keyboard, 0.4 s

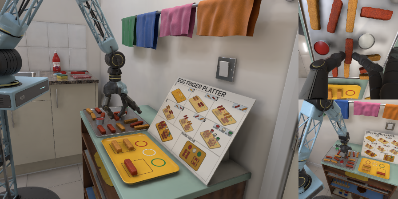R -153 366 1005, 2 100 1, 89 -2 46, 16, tips 0 -19 177, 30 119 162, 0 20 179, -30 120 160. Camera 1277, 1 27 96, 100 -5 0

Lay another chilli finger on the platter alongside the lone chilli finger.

> d25 r23 s61 x15
